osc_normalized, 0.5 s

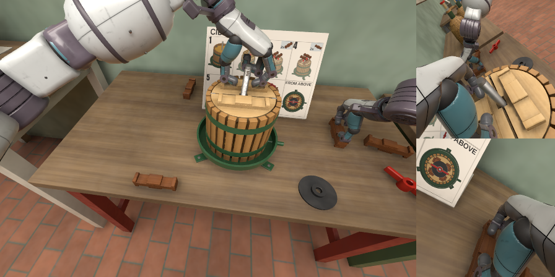R 666 -504 25, 1 0 -100, 95 -32 1, 25, tips 24 26 133, 25 89 135, 9 55 93. L 668 -129 228, -3 -1 -100, 20 98 -1, 20, tips 24 -30 134, 25 -84 136, 9 -56 79. Base. Camera 255 -5 505, 64 -4 -76, -7 -100 0

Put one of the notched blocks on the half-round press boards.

[0.000, 0.000, 0.000, 0.000, 0.000, 0.000, 0.72, -0.002, 0.010, 0.001, 0.005, -0.036, 0.001, 0.000, 0.000, 0.000, 0.024, 0.012, 0.141, -0.001, 0.000, 0.014, 0.49, -0.001, 0.051, 0.006, -0.007, -0.061, 0.001, 0.000, 0.004, 0.055, 0.000, 0.000, 0.000]
